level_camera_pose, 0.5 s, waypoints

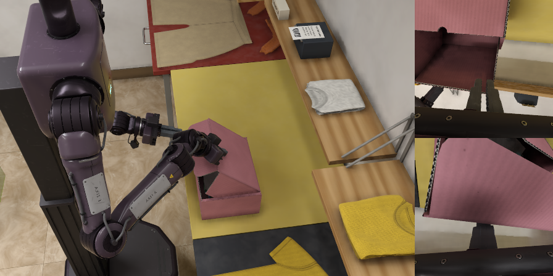R 41 1144 945, 52 74 42, -63 0 78, 0. L -111 1186 1067, 97 23 -2, 1 3 100, 7. Base. Camera 1397, -1 75 66, 100 1 0
R510786486552574542437500578000 L472797517597523498501503600007 B500500500

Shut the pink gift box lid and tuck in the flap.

L475785512588543478524499597000
